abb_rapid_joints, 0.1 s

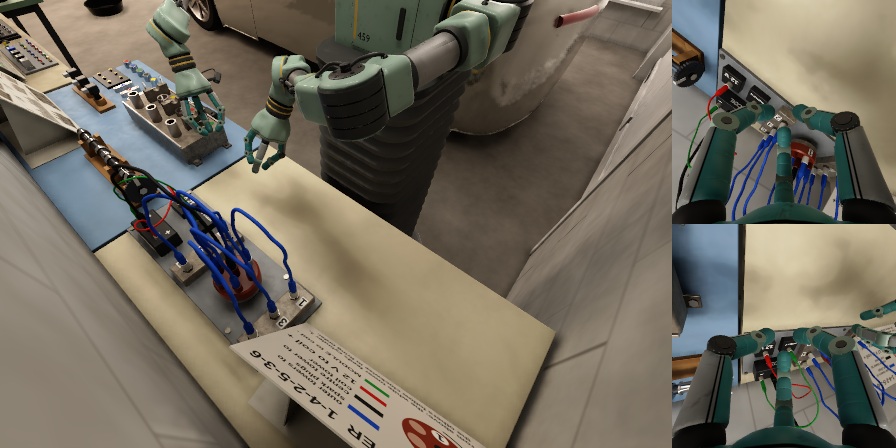R joints 89 75 -107 114 117 -61 -26, 419 -316 990, 13 44 -89, 26 85 46, 25, tips 0 -21 146, 18 10 147, -18 10 146. L joints 87 -3 -110 112 78 -92 129, 414 -126 973, 44 -18 -88, -80 37 -47, 25, tips 0 20 146, 17 -11 146, -18 -10 147. Torso joints 470. Base. Camera 749 421 1535, -46 -38 -80, -66 75 2
T_ROB_R: MoveAbsJ [88.9,75.3,-106.8,113.8,117.4,-61.0,-26.0], vmax, fine, tool0;
T_ROB_R: g_MoveTo 25.4;
T_ROB_R: Set_thumb [0.0,-20.8,146.2];
T_ROB_R: Set_index [17.8,10.3,146.6];
T_ROB_R: Set_middle [-18.0,10.3,146.3];
T_ROB_L: MoveAbsJ [87.4,-3.3,-109.8,112.4,78.1,-92.4,128.6], vmax, fine, tool0;
T_ROB_L: g_MoveTo 24.5;
T_ROB_L: Set_thumb [0.0,19.9,146.2];
T_ROB_L: Set_index [17.4,-10.7,146.2];
T_ROB_L: Set_middle [-17.8,-10.0,146.8];
Set_torso [470.5];
Set_base [0.0,0.0,0.0];

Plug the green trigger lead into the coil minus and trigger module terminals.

Stop;
